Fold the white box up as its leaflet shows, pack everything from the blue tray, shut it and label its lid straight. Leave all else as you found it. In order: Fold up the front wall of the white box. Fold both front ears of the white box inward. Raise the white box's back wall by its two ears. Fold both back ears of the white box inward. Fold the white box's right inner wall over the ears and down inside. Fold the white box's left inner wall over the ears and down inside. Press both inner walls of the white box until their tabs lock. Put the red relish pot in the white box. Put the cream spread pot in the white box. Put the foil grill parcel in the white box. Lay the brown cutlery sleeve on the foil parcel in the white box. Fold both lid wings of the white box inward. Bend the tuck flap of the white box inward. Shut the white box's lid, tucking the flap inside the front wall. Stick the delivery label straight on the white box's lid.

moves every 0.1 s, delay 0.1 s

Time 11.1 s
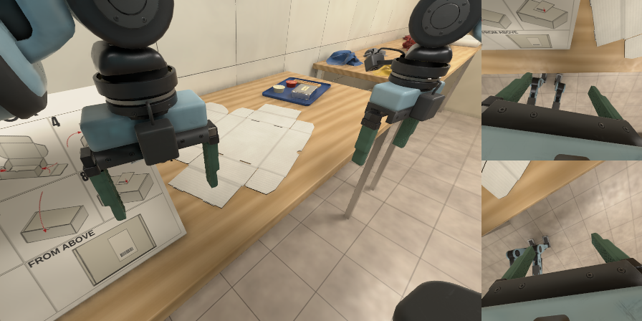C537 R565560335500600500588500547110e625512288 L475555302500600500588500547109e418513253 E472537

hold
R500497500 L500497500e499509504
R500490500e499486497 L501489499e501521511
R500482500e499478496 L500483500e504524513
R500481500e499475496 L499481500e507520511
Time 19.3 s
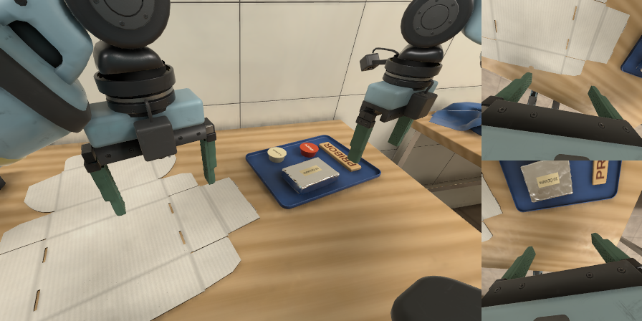C537 R564560337500600500588500547110e623510288 L474555304500600499588501547109e420533261 E472537

E510505
E533515
E559527
E571533
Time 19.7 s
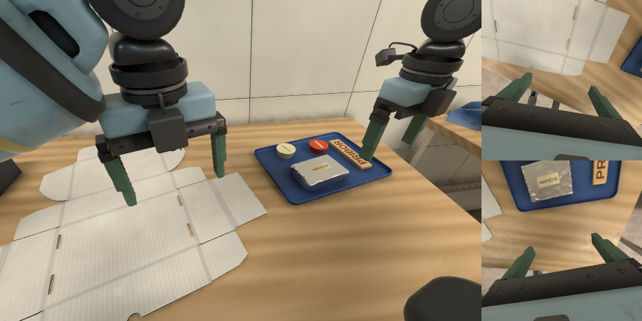C538 R571560332500600500591500541110e627509279 L480555306500600499591501541109e423532267 E476538

E560528
hold
hold
hold
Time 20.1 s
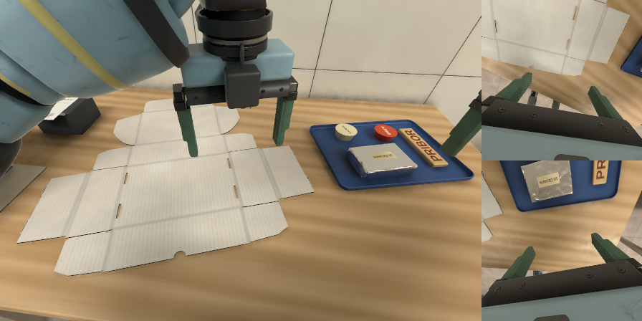C545 R594557314500600500598500518110e636507249 L498552310499600499598501518109e434530285 E489545

hold
hold
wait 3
Re496491497
Re493484495
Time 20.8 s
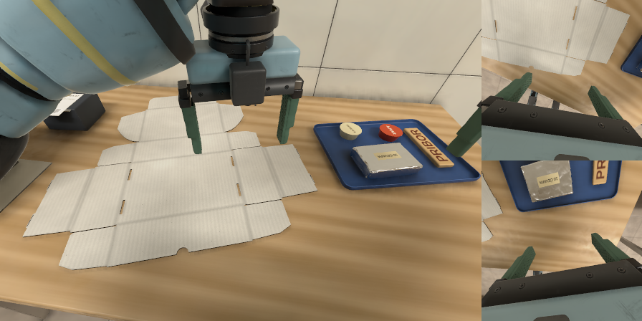C545 R594557313500600500598500518110e636507248 L499552310499600499598501517109e434530285 E490545

R496499499501498503488e496489494 L500503503503501500460
R477501493503490517500e513519490 L499518521519507501460e483487496
R459501486506482531500 L498532538534514503460e471486494
R461498484507482530500 L495528534531515505465e477495496
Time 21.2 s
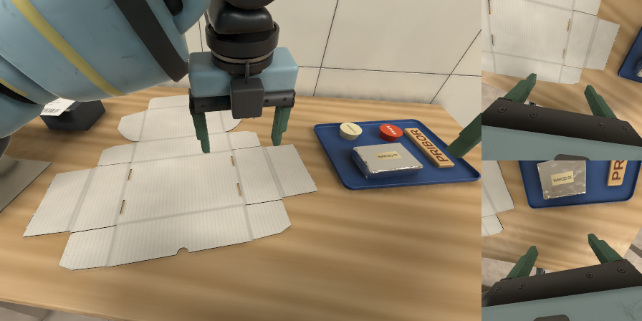C545 R588557311484599502595515527098e636506245 L499557316499598518599499511087e432528285 E490545

R473495487507487522500 L494518522521512506500e485503498
R479493489506490518500 L492513517516510506500e489503499
R480493489506491517500e503578516 L492513515515510507500e490502499
R481492489506491516500e494576521 L493512514515510507500e490503499
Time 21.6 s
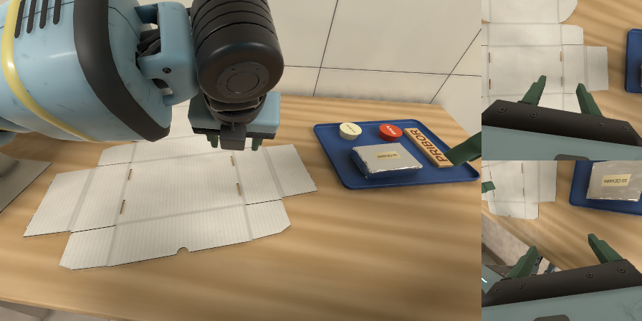C545 R576555305451587505578541548098e645534244 L496566326497587548600507493059e424528284 E490545

R472485484508486521500 L487517520518517508500e478514496
R457470478512480527500 L479521527522528511500
R448461472513476528500 L472523526521537511500
R447456468513476526500 L468521521515542510500
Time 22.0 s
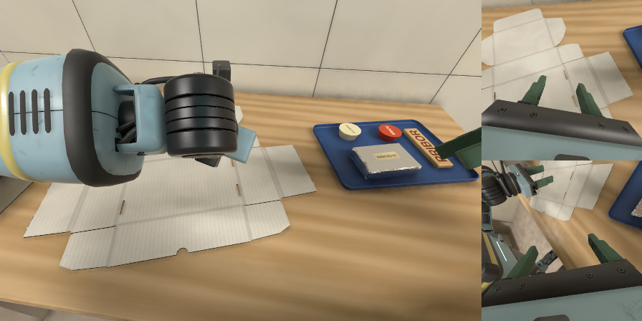C545 R561546297424565502548553570098e641561252 L489574335505570571591527467059e414533282 E490545

R448455466512479525500 L467515515507539509500e440507468
R449458465510481525500 L467510510501534507500e455494470
R448465468507483523500 L469506506495528506500e469488476
R443471472505483520500 L469504504491522506500
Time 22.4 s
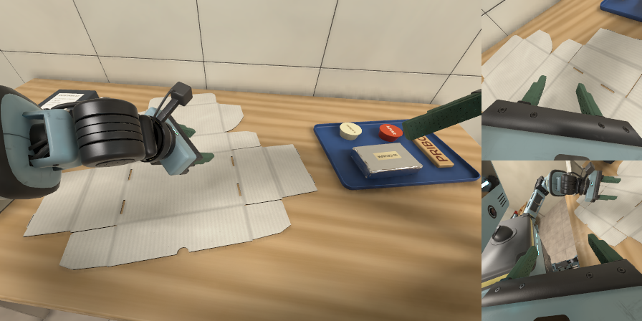C545 R540528282408536484504549587098e634567264 L476580341535568565557539428059e391536270 E490545

R438482477503484512500 L470504503487518505500e491496492
R434492481502486502500 L472505502484516504500e496502497
R436503485503490494500 L474507501480515503500e504512505
R443513489505494488500 L474507501476516501500
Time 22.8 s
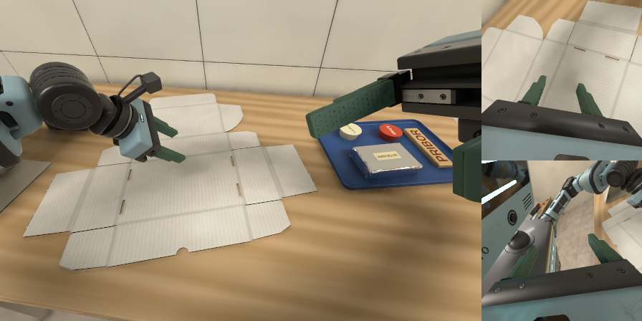C545 R513522273410526464478544587098e615568286 L463582342544581538533525409059e385533265 E490545

R447521494507496484500 L478506500477515499500
R447532500510498479500 L489503499487509498500
R448543505514500474500
R456553512518501471500
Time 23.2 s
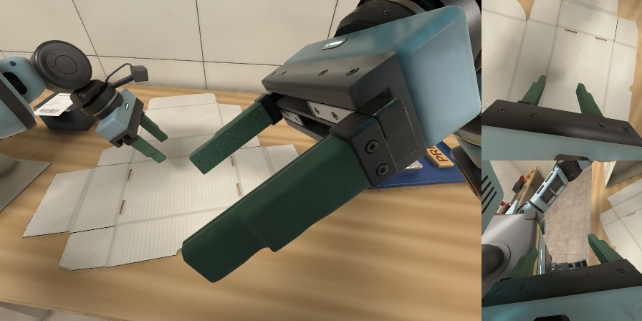C545 R490532270423552464483538591098e592555302 L456584342550586508517500402059e390538270 E490545

R467559520520501469500
R478563529521499469500e457471506
R488565536521497470500
R498563541519495472500e473486501
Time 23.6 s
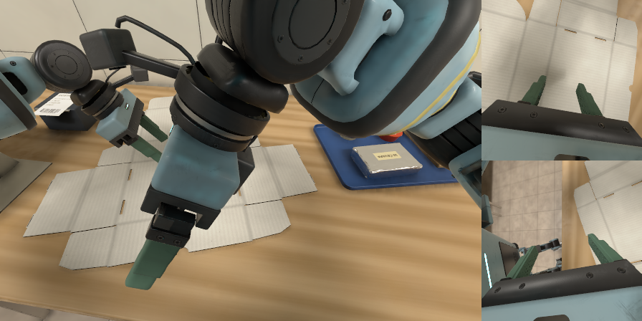C545 R477557279455588483493515599098e571542308 L456584342549586509518500402059e391539270 E490545

R506560544516494473500e478492500
R512557547513493474500e479498499
R513548542509493477500e483503499
R510528526505496486500
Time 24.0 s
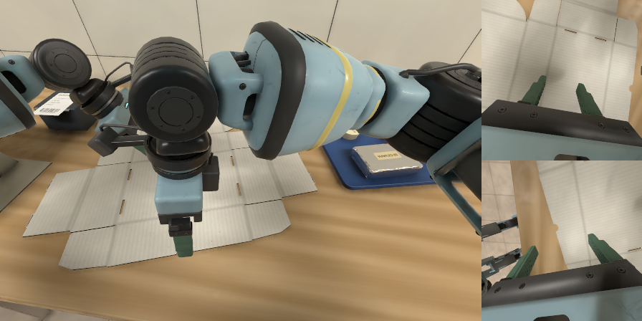C545 R479581297492600500484499599098e560538308 L456584342549586509518500402059e390538270 E490545

R505510510
L500499500
hold
hold
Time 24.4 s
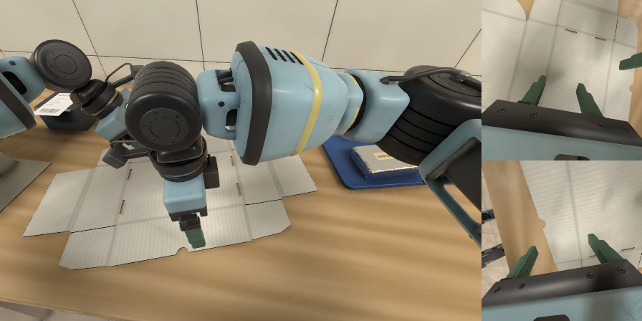C545 R481586301500600503482497598098e557539308 L456584342549586509518500402059e390538270 E490545

hold
R500501501
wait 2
R500511500 L500511500
R500521500 L501522500
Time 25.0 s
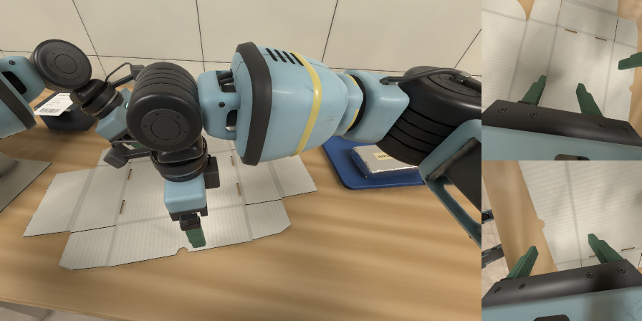C545 R481586301500600503482497598098e557539308 L456584342549586509518500402059e391538270 E490545

R501526500 L501528500
R501524499 L501525500e501509501
R501520499 L501520500
R500515500 L501515500
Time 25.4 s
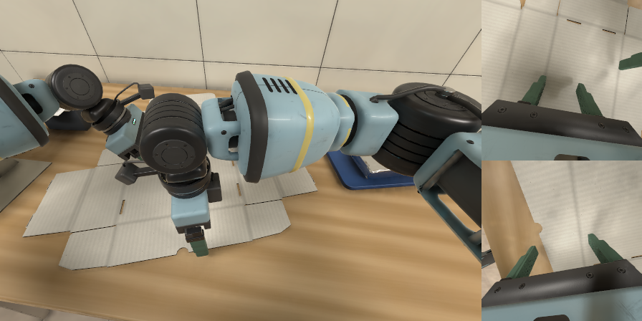C545 R481596301500600502482498598098e557545308 L456594342549587509518500402059e391543270 E490545

R500511500 L500512500
R500509500 L500509500
R500508500
hold
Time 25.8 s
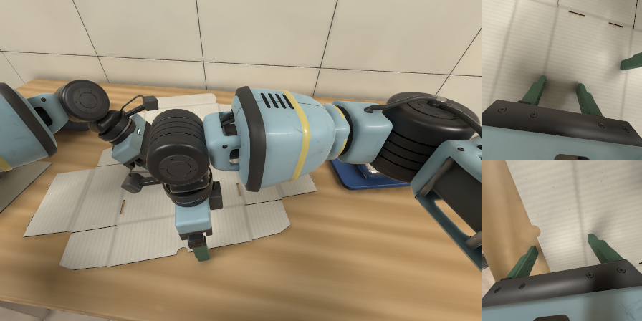C545 R481600301500600502482498598098e558547308 L456599342549586509518500402059e391546271 E490545

L500505500
hold
R500508500501500500469
R500507500 L500506500
R500505501 L500508501
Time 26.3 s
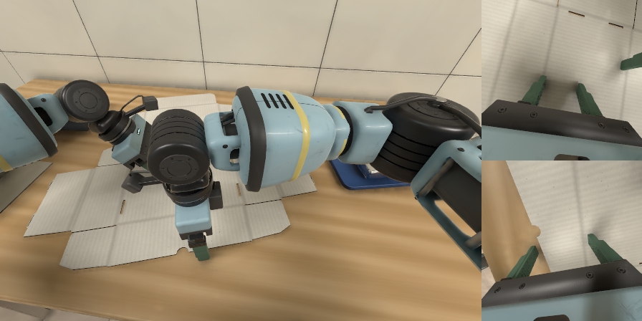C545 R481600301499600502482498598090e558547308 L456599342550586509518500402059e391546271 E490545

L499509502
L500510500
L500510500
R499504504499500500500
R499502504493500499500
